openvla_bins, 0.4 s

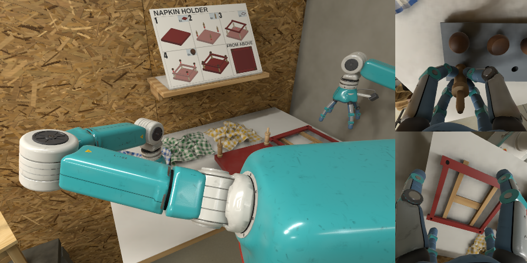R 557 -54 964, 4 88 48, -100 6 -3, 126, tips 0 -73 123, 72 0 123, 0 72 123, -72 0 123. L -134 186 813, 4 88 47, 69 -37 63, 14, tips 0 13 122, 15 0 122, 0 -14 122, -13 0 123. Base. Camera 603, -4 -87 -49

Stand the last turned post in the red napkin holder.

128 128 128 128 128 128 255 128 128 128 128 128 128 128 128 128 128 128 128 128 121 124 128 128 128 0 128 128 128 128 128 128 128 128 128 128 128 128 128 128 128
